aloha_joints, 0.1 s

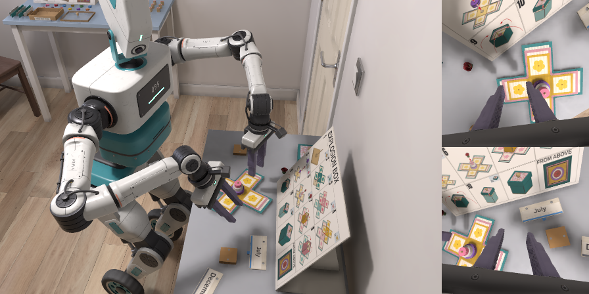R joints 82 63 -76 117 -101 70 -120, 509 -213 105, 42 26 -87, -3 -95 -30, 46. L joints 105 8 -107 74 -71 80 -129, 502 7 85, 0 -1 -100, -20 -98 1, 45. Torso joints 286. Base. Camera 792 -973 1046, -30 70 -65, 92 39 -1
[1.836, 0.136, -1.860, 1.297, -1.240, 1.405, -2.251, 0.35, 1.426, 1.098, -1.332, 2.039, -1.771, 1.216, -2.093, 0.36, 0.286, 0.000, 0.000, 0.000]

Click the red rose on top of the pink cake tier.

[1.835, 0.197, -1.894, 1.235, -1.236, 1.410, -2.371, 0.35, 1.443, 1.100, -1.350, 2.042, -1.771, 1.210, -1.731, 0.36, 0.285, 0.000, 0.000, 0.000]
